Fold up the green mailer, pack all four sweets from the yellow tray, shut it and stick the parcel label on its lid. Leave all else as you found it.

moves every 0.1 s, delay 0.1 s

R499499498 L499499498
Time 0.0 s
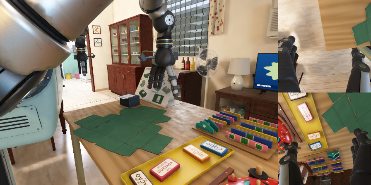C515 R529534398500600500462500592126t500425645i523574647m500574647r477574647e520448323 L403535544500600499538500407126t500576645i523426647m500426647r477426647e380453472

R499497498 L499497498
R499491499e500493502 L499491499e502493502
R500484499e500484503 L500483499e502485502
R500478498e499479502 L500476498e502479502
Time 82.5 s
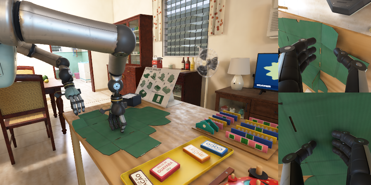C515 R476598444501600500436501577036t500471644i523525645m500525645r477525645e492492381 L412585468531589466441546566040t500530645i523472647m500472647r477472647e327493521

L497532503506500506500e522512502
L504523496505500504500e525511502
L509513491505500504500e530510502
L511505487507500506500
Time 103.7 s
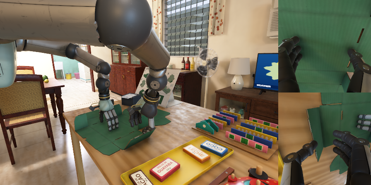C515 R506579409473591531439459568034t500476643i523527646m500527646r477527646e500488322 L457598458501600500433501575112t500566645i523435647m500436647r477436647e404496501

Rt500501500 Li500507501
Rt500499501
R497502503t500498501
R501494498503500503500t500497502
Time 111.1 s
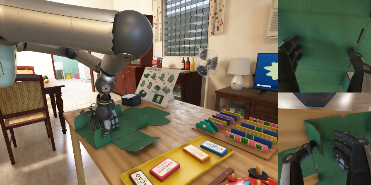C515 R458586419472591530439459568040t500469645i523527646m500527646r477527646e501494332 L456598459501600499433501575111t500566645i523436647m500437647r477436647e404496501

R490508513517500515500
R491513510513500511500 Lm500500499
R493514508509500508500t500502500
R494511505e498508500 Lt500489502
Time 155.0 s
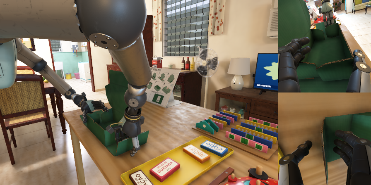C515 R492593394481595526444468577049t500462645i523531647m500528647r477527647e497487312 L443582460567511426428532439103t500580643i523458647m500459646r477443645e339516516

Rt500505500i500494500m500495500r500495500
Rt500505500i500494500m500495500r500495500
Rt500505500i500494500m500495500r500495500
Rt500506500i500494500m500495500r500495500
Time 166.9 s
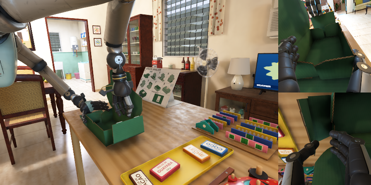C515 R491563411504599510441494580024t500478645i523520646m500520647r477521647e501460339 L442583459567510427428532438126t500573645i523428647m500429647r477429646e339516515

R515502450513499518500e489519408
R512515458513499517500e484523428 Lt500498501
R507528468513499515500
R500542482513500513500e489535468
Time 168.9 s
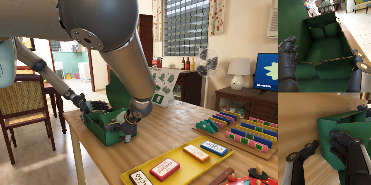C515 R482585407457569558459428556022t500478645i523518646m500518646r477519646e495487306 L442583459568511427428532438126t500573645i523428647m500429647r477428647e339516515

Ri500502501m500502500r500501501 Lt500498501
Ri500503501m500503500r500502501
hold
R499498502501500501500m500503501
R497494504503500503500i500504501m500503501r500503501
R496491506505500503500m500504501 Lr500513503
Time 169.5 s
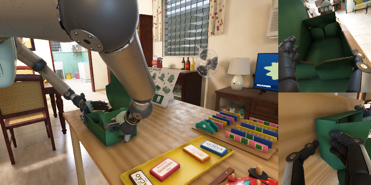C515 R482584407456567559460426554023t500478645i523518646m500519646r477519646e495488306 L442583459567511427428532438126t500574645i523428647m500429647r477428647e339516515

R494491507504500502500i500504501m500504501
R493492509501500501500r500503501
R492494511497500498500i500504501
R492496511494500496500i500505501 Lr500512504
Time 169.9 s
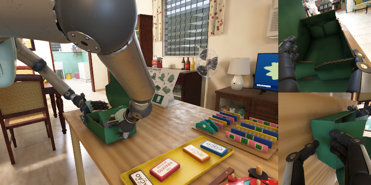C515 R480581410455564562462423552023t500478645i523519646m500519646r477519646e495488306 L442583459567511427428533438126t500574645i523428647m500429647r477428646e339515515

R492497511491500493500m500504502r500504502
R492499511489499492500i500506502m500505502 Lr500514505
R493500510489499491500m500506503r500507503 Lt500497501
R493502509491500492500i500507502m500508503 Lr500517506
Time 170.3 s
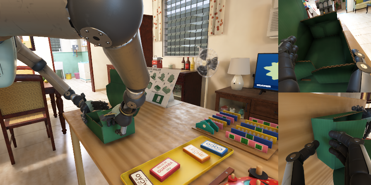C515 R478580412461576552456435561021t500478645i523518646m500517646r477516645e497485311 L443583460568511427428532438126t500573645i523428647m500429647r477424645e339515515

R494503508494500495500r500510503 Lr500519506
R495503507497499498500i500508502m500509503r500511503 Lr500520507
R497501505i500508502m500510502r500511503 Lr500521507
Rr500512503 Lt500499501r500520506
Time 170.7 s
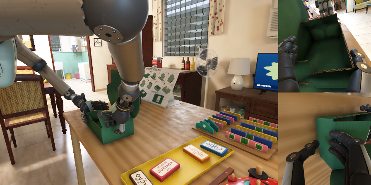C515 R477581414466582546452442566022t500478645i523520647m500518647r477517646e499484315 L443583460568511427428532438126t500572645i523428647m500429647r477426646e339515515

Rm500509502 Lr500519505
Rr500512502
R498500502500501500500
R498500499501503501500m500508501r500512502
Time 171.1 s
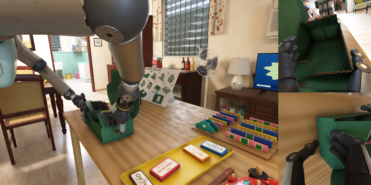C515 R477582413466582547452443567024t500478645i523522647m500520647r477519647e499484315 L443583460568511427428532438126t500573645i523428647m500429647r477429647e339516515

R500501495502504501500i500504501m500508501
R504502491502502501500i500502501e496500489 Lr500516504
R507503488502500501500i500499500m500503501e497498491
R511505484502500501500i500496499m500495499r500497499 Lt500499500r500515504
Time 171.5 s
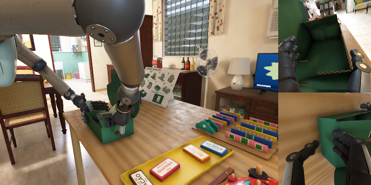C515 R478582410466580550456440566031t500478645i523525648m500527648r477529649e497484310 L443583460568510427428532438126t500573646i523428647m500429647r477430647e339516515

R513506482502500501500i500495499m500493499r500492498
R513507480502500501500r500492498 Lr500514504
R513506480502500501500m500496499r500494499 Lt500501500
R513502481501500502500 Lr500513504
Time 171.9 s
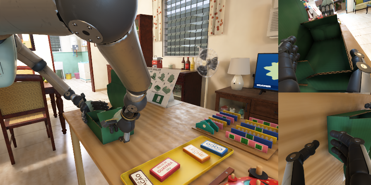C515 R484585402465578553457437564025t500478645i523520647m500521647r477522647e494485303 L443583460568510427428532438126t500573645i523428647m500429647r477430647e339516515

R510498485501500502500
R505494492502500501500
R502493498 Lt500499500
R500496500 Lr500513504
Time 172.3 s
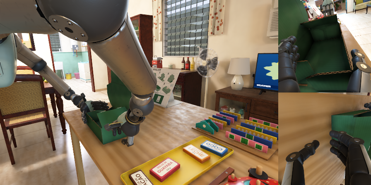C515 R487583398464576554458435563024t500478645i523520647m500520647r477520647e492484299 L443583460568511427428532438126t500574645i523428647m500429647r477429647e339516515

hold
hold
R492488511
R484478524499500499500
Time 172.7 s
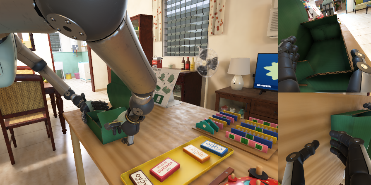C515 R485581399464576554458435563024t500478645i523520647m500520647r477520647e492484300 L443583459568511427428532438126t500574645i523428647m500429647r477429647e339516515

R479479532498500499500e510494519
R477486533497500499500e512495526
R479493531497500498500e512497529
R482500526497500498500 Lt500499501
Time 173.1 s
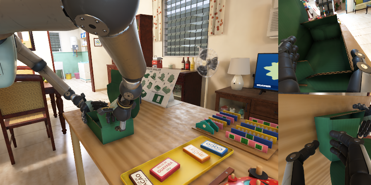C515 R477575413466579551456438565024t500478645i523520647m500520647r477520647e497482310 L443583460568510427428532438126t500574645i523428647m500429647r477429647e339515515

R487507516497500498500
R493510509498500498500 Lt500498501
R497510504498500499500 Lr500513503
R498510502498500499500
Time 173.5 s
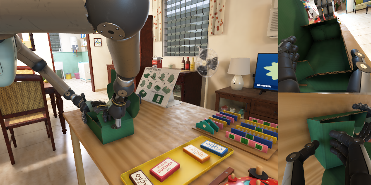C515 R473578418467581548455442568024t500478645i523520647m500520647r477520646e499483317 L443583460568511427428532438126t500573645i523428647m500429647r477428647e339515515

R499510501
R499509501i500500499 Lt500499500
R500507500499500499500 Lr500513504
R501505499498500498500
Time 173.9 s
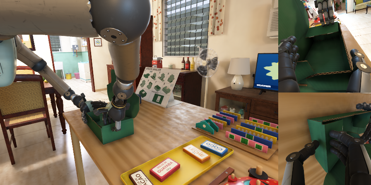C515 R473581419468582547454443568024t500478645i523520646m500520646r477520647e500485319 L443583459568511427428532438126t500573645i523428647m500429647r477429646e339515515

R500506499497500498500
R499506501496501498500
hold
R500504500 Lt500501500
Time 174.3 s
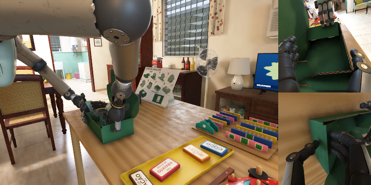C515 R472582419470584545454446571025t500478645i523521646m500521647r477521647e500485322 L443583459568510427428532438126t500573645i523428647m500429647r477428646e339515515

Ri500499501
R501502498r500498500 Lr500513505
Ri500498501m500498500 Lt500499500
R500502499499500499500
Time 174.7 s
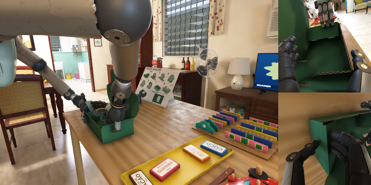C515 R472583419470585545454447571025t500478645i523521647m500521647r477521647e500485322 L443583459568511427428532438126t500574645i523428647m500429647r477427646e339515515

R500504499497500498500
R499507500494500497500i500497499r500497499 Lt500499501
R499509500490500494500e505495526
R500509500488500491500m500497500e505492537 Lr500515504
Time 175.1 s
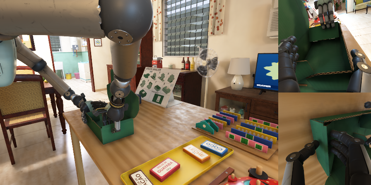C515 R472584420475589538451454574025t500478645i523520647m500521647r477521647e502484328 L443583459568511427428532438126t500574645i523428647m500429647r477427647e339516515

R500509499486499490500 Lt500498501
R500509499486500491500
R501510499487500491500
R501510499489500492500m500498499
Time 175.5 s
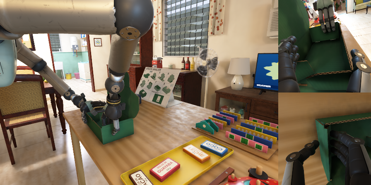C515 R472588420487597520446476581024t500478645i523520647m500520647r477520646e503481345 L443583460568510427428532438126t500573645i523428647m500429647r477428647e339516515

R501510499491500494500
R500510499493500496500m500498499r500498500
R500507498496500497500
R501503497
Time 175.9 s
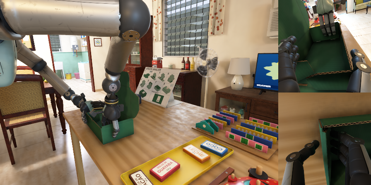C515 R472591421493599510445488583024t500478645i523520647m500520647r477520647e502482355 L443583460568510427428532438126t500573645i523428647m500429647r477429647e339516515

hold
hold
R501502498500500501500t500502500m500499499 Lt500499500
R501502498502500502500t500505500i500499500m500499500r500499500
R501501498504500503500
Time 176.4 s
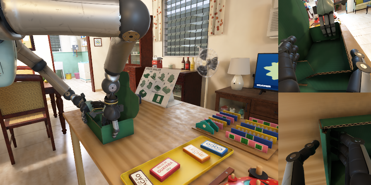C515 R472592421492599511445486583023t500480645i523520647m500520646r477520647e502482354 L443583460568510427428532438126t500573645i523428647m500429647r477429647e339516515

R501500497505500503500t500505500m500501500
R501500497505500504500t500505500
R501500497505500504500t500505500
R501500498505500503500t500501500
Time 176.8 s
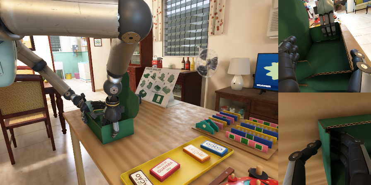C515 R472592420487598518446478581020t500485645i523522647m500522647r477521647e503483347 L443583460568510427428532438126t500573645i523428647m500429647r477429647e339516515

Rt500507497i500493498m500494499r500493498
R501499499502500501500t500515492i500488496m500489497r500488496
Rt500521489i500485495m500486496r500485495 L497509499
Rm500488496
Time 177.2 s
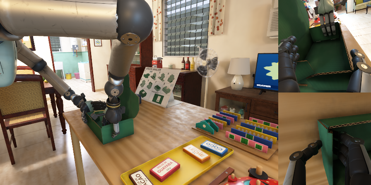C515 R472592420486597521447475581014t500487644i523519647m500519646r477519647e503484344 L443583460568510427428532438126t500573645i523428647m500429647r477429647e339516515

R500498499i500487495r500487495
hold
Rm500489496
Ri500488496
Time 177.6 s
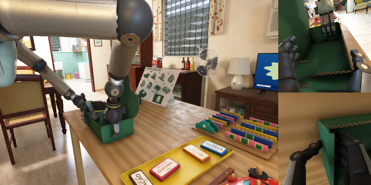C515 R472592420486597521447474581012t500488643i523518646m500518646r477518646e503484344 L443583460568510427428532438126t500573645i523428647m500429647r477429647e339515515

R500498499501500501500
R500498499505500504500e500501487
R501498498508500506500
R500498498507500504500
R500498499 Lt500499501
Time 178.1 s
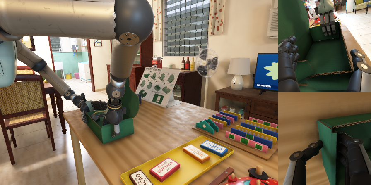C515 R472592420481594528448466579011t500489643i523518647m500518646r477518646e503485337 L443583460568510427428532438126t500573645i523428647m500429647r477428647e339515515

hold
hold
R500498499505500504500t500516492i500487495r500487495 Lt500498501
R500498498509500507500
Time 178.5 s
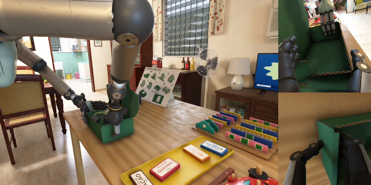C515 R472592420480593530448464578011t500489643i523518647m500518646r477518646e502486334 L442583460568510427428532438126t500574645i523428647m500429647r477428646e339515515

R501498498508500505500
hold
R500498499501500501500 Lr500514504
Rt500515494m500488496
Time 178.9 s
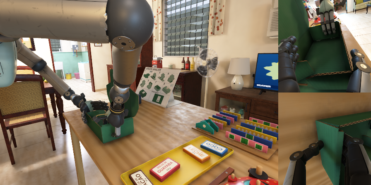C515 R472591419476590537450455575011t500490642i523518647m500518646r477518647e502487330 L442583460568510427428533438126t500573645i523428647m500429647r477428646e339515515

hold
Lt500499500
R499499500500500500500
R499499501495499497500
R499499503490499493500
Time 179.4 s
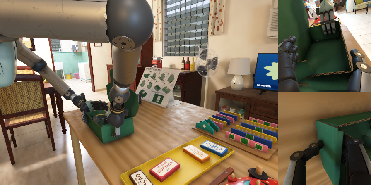C515 R472592419476590536450457575011t500490643i523518647m500518647r477518647e502486332 L443583460568511427428532438126t500573645i523428647m500429647r477428646e339515515

R498500503487499491500e502489543
R498500503486500490500 Lr500514504
R499500503485500489500 Lr500514504
R499501503485500489500t500518492m500491496r500490497
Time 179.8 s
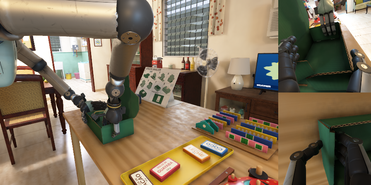C515 R472592420488598516445480581010t500488644i523516646m500516646r477515645e502482352 L443583459568510427428532438126t500573645i523428647m500429647r477429646e339515515

R499502503486500490500
R500503502487500491500t500519491i500492497m500493497r500493498
R501503501491500494500
Rt500520490m500495499
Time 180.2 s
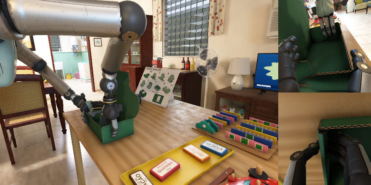C515 R471592420501600497444503583009t500487644i523514645m500513644r477513645e499481369 L443583460568510427428532438126t500573645i523428647m500429647r477429646e339516515

hold
R501503500500500499500
hold
hold
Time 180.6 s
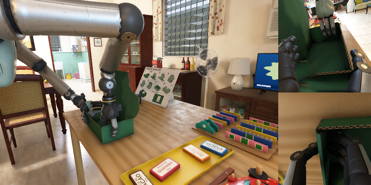C515 R471592420503600496444505583008t500487644i523513644m500514644r477513645e498481369 L443583459568510427428532438126t500573645i523428647m500429647r477429646e339516515

Rt500515493i500496499m500496499r500496499
Rt500505498i500498500m500499500r500499500 Lt500499501
R501504501t500499500i500501500m500501500r500501500
hold
R501501500i500501500m500501500r500501500 Lr500513504
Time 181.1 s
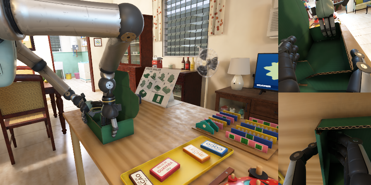C515 R471593421503600496444505583012t500485645i523515645m500515645r477514645e498481370 L443583460568510427428532438126t500573645i523428647m500429647r477429646e339516515

R501498499t500500499m500501500
Rt500499499i500502500m500503500r500503500 Lt500499500
Rt500492499i500508500m500508500r500507500
Rt500490500i500510501m500510501r500509501
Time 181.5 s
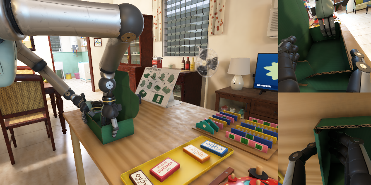C515 R472592421503600495444505583017t500483645i523517645m500517645r477517645e498481370 L443583460568510427428532438126t500573645i523428647m500429647r477429646e339516515

Ri500510501r500510501
Rt500496500i500506501m500504501r500508501
Rt500499500i500501501m500501501
R501500498r500500501 Lt500501500
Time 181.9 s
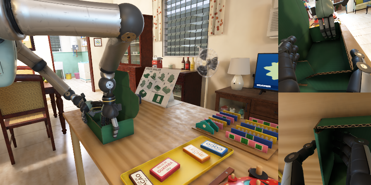C515 R472592421503600495444505583034t500475645i523527646m500526646r477528646e498481370 L443583460568510427428532438126t500573645i523428647m500429647r477429646e339516515

Rr500496500
Rr500495500 Lr500513505
Ri500498500 Lt500499500
Rr500496500
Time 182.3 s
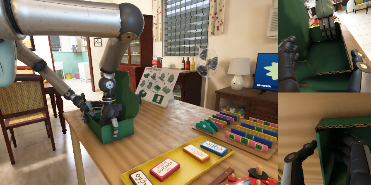C515 R472592421503600495444505583034t500475645i523527647m500527647r477526647e498481369 L443583460568510427428532438126t500574645i523428647m500429647r477428647e339516515

Rm500499500
R500498499503500503500t500503500i500496500m500496500r500499500 Lr500514504
R500492500509500507500t500504500i500494500m500495500e509496471
R501488498514500510500t500504500m500495500r500500499e512496453
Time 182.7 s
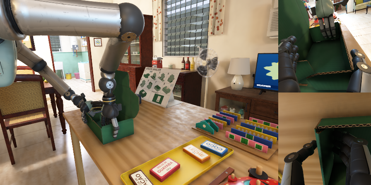C515 R472592421500600499444501583031t500476645i523525647m500525647r477525647e500480364 L443583460568510427428532438126t500573645i523428647m500429647r477428647e339516515

R502486497516500511500t500500501i500499500m500498500r500498500e511497444 Lt500499501
R503486496516500511500t500504499i500497499m500498499r500496499
R502486497516500511500t500511496i500494498m500495498r500492498
R501487498516500511500t500517493i500491497m500491497r500490497 Lr500514503
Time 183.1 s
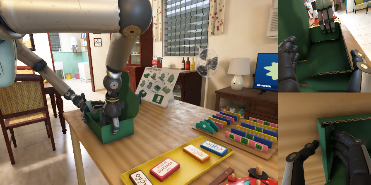C515 R472586420485597521446474580025t500479645i523522647m500522647r477522646e503480340 L443583460568510427428532438126t500574645i523428647m500429647r477428647e339516515

R502487498516501511500t500513495m500493498r500493498
R502489497516500511500t500507498i500496499m500496500r500496500
R502490497516500511500t500504499
R503493497515500511500t500501501i500500501m500500501r500500501
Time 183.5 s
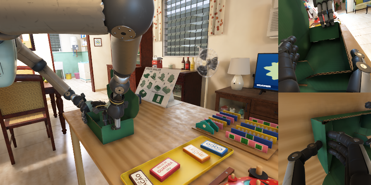C515 R473581419471585543452448571011t500487642i523515645m500515645r477515645e500484320 L443583459568511427428532438126t500573645i523428647m500429647r477429646e339516515

R503497496515500511500t500492503i500504502m500504502r500504502
R503500496512500508500t500490503 Lr500512504
R502501497506500504500t500490503m500503501
Rt500496501 Lt500499500
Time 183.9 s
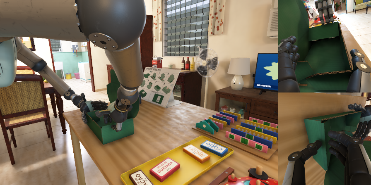C515 R474579418461572558460430559019t500481645i523518646m500518647r477518647e497488311 L443583459568511427428532438126t500573645i523428647m500429647r477429646e339516515

Rr500501500
Rt500501500
hold
hold
hold
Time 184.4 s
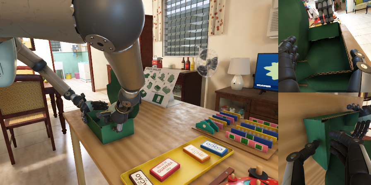C515 R474579418460571558460430559022t500479645i523519647m500519647r477519647e497488311 L443583459567511427428532438126t500573645i523428647m500429647r477429646e339516515

R499499501
hold
R500500500 Lt500501500
hold
R500500500501500500500t500503500i500498500m500498500r500498500
R499498501503500502500t500506500i500495500m500495500r500495500 Lt500499500
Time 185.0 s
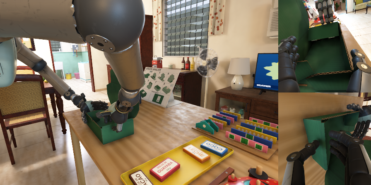C515 R474579418460571558460430559022t500479645i523519647m500519647r477519647e497488311 L443583459567511427428532438126t500574645i523428647m500429647r477429646e339516515

R499497501504501503500m500495500r500495500 Lr500512505
R500499499503501502500t500506500i500495500m500495500r500495500
R501501499t500506498i500498499m500497499r500497499 Lt500499501
R501502499i500499499 Lr500514504
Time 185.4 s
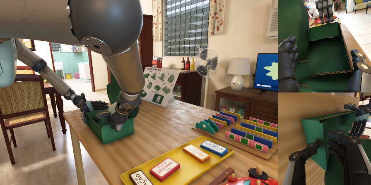C515 R474579418459567562463426556011t500484645i523514647m500513647r477514647e496489309 L443583459567511427428532438126t500574645i523428647m500429647r477427647e339516515

R500503500t500502500i500499500m500499500r500499500
R499505500 Lt500498501
R499506500
R499507500r500499500
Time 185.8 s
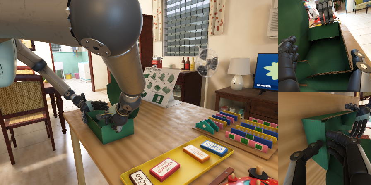C515 R474580418459567562463426556008t500487645i523513647m500513647r477513647e496490310 L443583459568510427428532438126t500574645i523428647m500429647r477428647e339516515

R499509500t500499500e502500505
R499511500i500497499
R499512500i500496499m500496499r500496499
R499512499i500494499 Lr500514503
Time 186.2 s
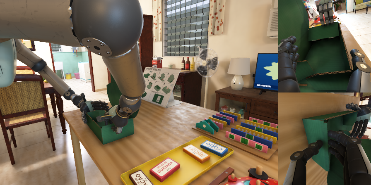C515 R474582418459566562462425555012t500487644i523516647m500516648r477516648e497490311 L443583459568510427428532438126t500573645i523428647m500429647r477428647e339516515

R500511499i500496498m500495498r500495498
Rt500503499i500494498m500494498r500494498 Lt500499500
Rt500506498i500492497m500491497r500492497
Rt500509496i500489496m500489496r500489496
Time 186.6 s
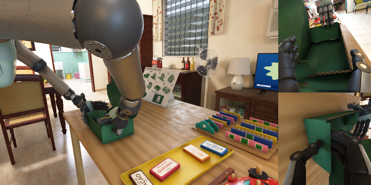C515 R474583419459567562462425555013t500487644i523518648m500518648r477518648e497490312 L443583459568510427428532438126t500573645i523428647m500429647r477429646e339516515

Rt500511496i500488496m500487496r500488496
Rt500511496i500488496r500488496 Lr500512504
Rt500512496i500487496m500487496r500487496
Rt500508497i500490497m500490497r500490497
